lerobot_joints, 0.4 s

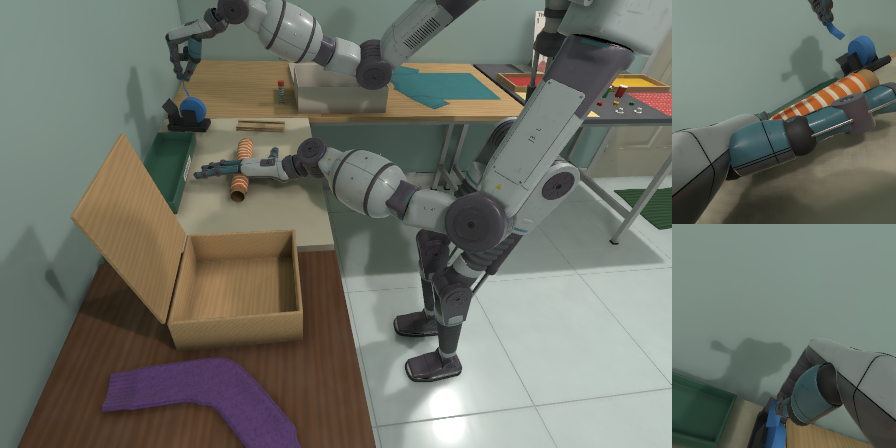R joints 41 23 -7 88 15 -66 15, 849 -365 974, 24 1 -97, 96 -16 23, 0, tips 21 48 154, 25 65 155, 9 56 79. L joints 27 11 -50 87 -37 -49 71, 680 -80 733, 46 -8 -88, -89 0 -46, 119, tips 155 -9 50, 37 -177 119, 6 -190 125. Torso joints 552. Base. Camera 555 830 1384, -13 -76 -64, -99 12 6
{"right_j1.pos": 40.8, "right_j2.pos": 23.1, "right_j3.pos": -6.6, "right_j4.pos": 88.0, "right_j5.pos": 15.4, "right_j6.pos": -66.1, "right_j7.pos": 15.5, "right_grip.pos": 0, "right_thumb_x.pos": 21.1, "right_thumb_y.pos": 48.3, "right_thumb_z.pos": 153.8, "right_index_x.pos": 24.9, "right_index_y.pos": 65.0, "right_index_z.pos": 155.2, "right_middle_x.pos": 8.9, "right_middle_y.pos": 56.0, "right_middle_z.pos": 78.6, "left_j1.pos": 26.6, "left_j2.pos": 11.2, "left_j3.pos": -50.1, "left_j4.pos": 87.0, "left_j5.pos": -37.3, "left_j6.pos": -48.9, "left_j7.pos": 71.4, "left_grip.pos": 100, "left_thumb_x.pos": 154.9, "left_thumb_y.pos": -8.9, "left_thumb_z.pos": 49.5, "left_index_x.pos": 37.3, "left_index_y.pos": -177.4, "left_index_z.pos": 119.1, "left_middle_x.pos": 6.3, "left_middle_y.pos": -189.8, "left_middle_z.pos": 125.4, "t1.pos": 552.3, "forward.pos": 0.0, "left.pos": 0.0, "turn_left.pos": 0.0}

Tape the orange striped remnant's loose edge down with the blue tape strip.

{"right_j1.pos": 31.6, "right_j2.pos": 18.4, "right_j3.pos": -5.2, "right_j4.pos": 102.3, "right_j5.pos": 8.0, "right_j6.pos": -69.9, "right_j7.pos": 25.4, "right_grip.pos": 0, "right_thumb_x.pos": 22.3, "right_thumb_y.pos": 60.2, "right_thumb_z.pos": 150.0, "right_index_x.pos": 27.0, "right_index_y.pos": 51.4, "right_index_z.pos": 150.3, "right_middle_x.pos": 8.9, "right_middle_y.pos": 56.1, "right_middle_z.pos": 78.4, "left_j1.pos": 26.6, "left_j2.pos": 11.1, "left_j3.pos": -50.1, "left_j4.pos": 86.9, "left_j5.pos": -37.5, "left_j6.pos": -48.8, "left_j7.pos": 71.6, "left_grip.pos": 100, "left_thumb_x.pos": 155.0, "left_thumb_y.pos": -8.8, "left_thumb_z.pos": 49.6, "left_index_x.pos": 37.9, "left_index_y.pos": -177.8, "left_index_z.pos": 119.1, "left_middle_x.pos": 6.1, "left_middle_y.pos": -189.6, "left_middle_z.pos": 125.3, "t1.pos": 552.1, "forward.pos": 0.0, "left.pos": 0.0, "turn_left.pos": 0.0}
